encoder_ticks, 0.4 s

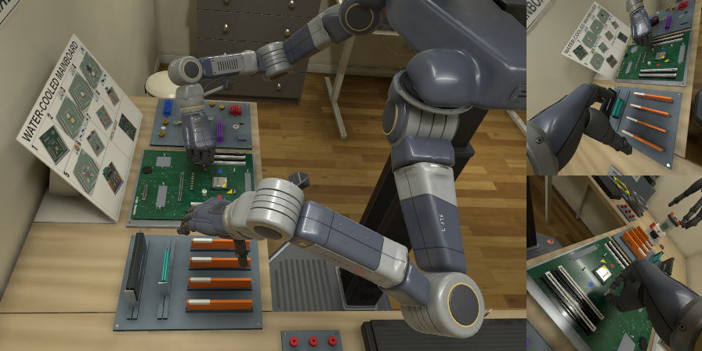R joints 24 46 -60 74 75 -89 -75, 452 -38 55, 0 0 -100, -34 94 0, 0, tips 15 36 124, 16 59 125, 7 45 65, -10 42 58, -22 41 52. L joints 86 62 -73 108 86 -81 -30, 412 309 192, 0 0 -100, -71 70 0, 96, tips 15 12 123, 21 -106 124, 4 -106 125, -13 -107 122, -28 -104 102. Torso joints 607. Base. Camera 424 746 825, -12 -69 -72, -99 6 10
2323,2568,1366,2885,2898,1034,1200,0,15,36,124,16,59,125,7,45,65,-10,42,58,-22,41,52,3032,2755,1223,3272,3024,1122,1703,96,15,12,123,21,-106,124,4,-106,125,-13,-107,122,-28,-104,102,607,0,0,2048

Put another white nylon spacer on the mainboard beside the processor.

2323,2562,1364,2878,2894,1040,1191,0,16,43,122,17,52,123,6,45,65,-10,42,57,-21,41,52,3031,2755,1223,3272,3024,1122,1703,96,15,12,123,21,-106,124,4,-106,125,-13,-107,122,-28,-104,102,607,0,0,2048
